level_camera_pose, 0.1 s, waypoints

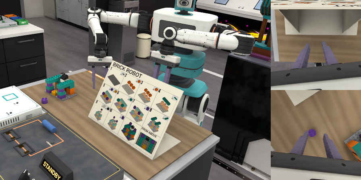R -153 675 1388, 2 98 -19, -99 -1 -11, 51. L 144 561 1167, -12 98 -17, -81 0 59, 41. Base. Camera 748, 3 44 90, 100 -6 0
R462669597502598481401499489051 L536640542488598483419500559041 B500500500

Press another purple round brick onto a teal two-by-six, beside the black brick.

R465672596503598480401500484051 L536640542488598483420500559041
